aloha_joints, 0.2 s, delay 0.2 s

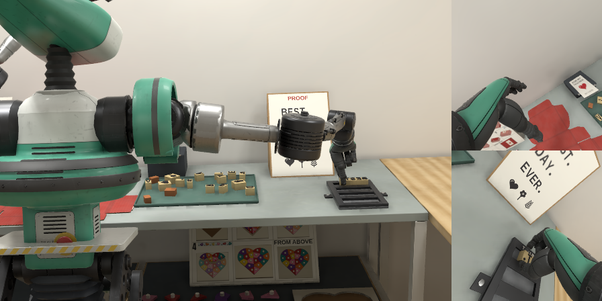R joints -12 81 22 73 87 -48 -25, 478 -675 31, -1 -19 -98, 100 -2 0, 11, tips 15 30 124, 15 66 125, 7 45 63, -10 42 56, -22 42 51. L joints 115 15 -55 73 58 -108 46, 587 51 401, 0 0 -100, -100 0 0, 96, tips 15 12 123, 21 -106 124, 4 -106 125, -13 -107 122, -28 -104 102. Torso joints 185. Base. Camera -1196 -367 551, 97 2 -25, 1 -100 -4
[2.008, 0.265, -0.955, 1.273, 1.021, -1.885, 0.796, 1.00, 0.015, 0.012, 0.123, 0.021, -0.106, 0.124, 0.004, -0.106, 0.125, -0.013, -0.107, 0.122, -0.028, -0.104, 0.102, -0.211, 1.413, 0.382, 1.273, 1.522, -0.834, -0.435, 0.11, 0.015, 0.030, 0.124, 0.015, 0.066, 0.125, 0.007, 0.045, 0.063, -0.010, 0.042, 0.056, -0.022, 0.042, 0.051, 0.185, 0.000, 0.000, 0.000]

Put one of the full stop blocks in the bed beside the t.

[2.008, 0.265, -0.955, 1.273, 1.021, -1.885, 0.796, 1.00, 0.015, 0.012, 0.123, 0.021, -0.106, 0.124, 0.004, -0.106, 0.125, -0.013, -0.107, 0.122, -0.028, -0.104, 0.102, -0.210, 1.413, 0.384, 1.273, 1.521, -0.836, -0.435, 0.15, 0.015, 0.027, 0.124, 0.015, 0.070, 0.125, 0.007, 0.045, 0.063, -0.010, 0.042, 0.057, -0.021, 0.041, 0.052, 0.185, 0.000, 0.000, 0.000]
